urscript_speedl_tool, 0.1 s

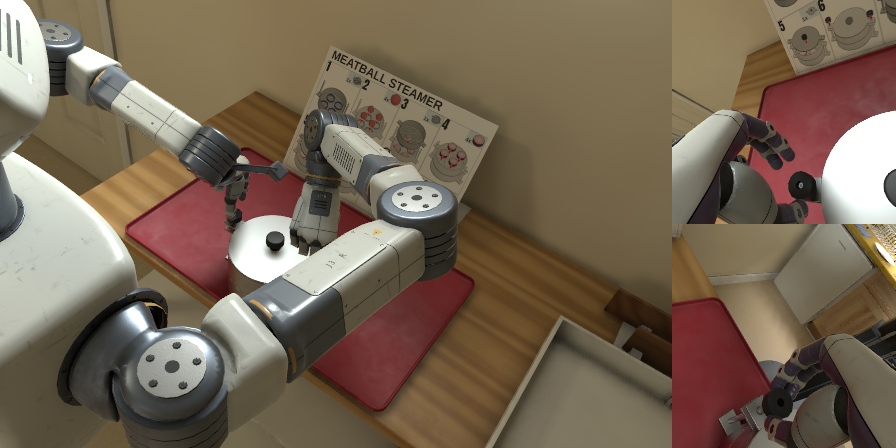R 70 797 698, 0 100 0, -10 0 -99, 21, tips 14 29 124, 24 66 125, 6 65 124, -10 43 56, -22 42 51. L -91 792 812, 0 100 0, -10 0 -100, 38, tips 15 -21 125, 24 -74 126, 6 -73 125, -10 -40 66, -21 -39 59. Base. Camera 952, 9 71 70, 99 -12 0

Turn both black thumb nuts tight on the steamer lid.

speedl(in_tool([0.003, 0.009, 0.023, 0.00, 0.00, 0.00]), a=5) # right
rq_move(237) # right
set_thumb([0.000, 0.000, 0.000]) # right
set_index([0.000, 0.000, 0.000]) # right
set_middle([0.000, 0.000, 0.000]) # right
set_ring([0.000, 0.000, 0.000]) # right
set_little([0.000, 0.000, 0.000]) # right
speedl(in_tool([0.000, 0.000, 0.040, 0.00, 0.00, 0.00]), a=5) # left
rq_move(154) # left
set_thumb([0.000, 0.000, 0.000]) # left
set_index([0.000, 0.000, 0.000]) # left
set_middle([0.000, 0.000, 0.000]) # left
set_ring([0.000, 0.000, 0.000]) # left
set_little([0.000, 0.000, 0.000]) # left
set_base([0.000, 0.000, 0.00])
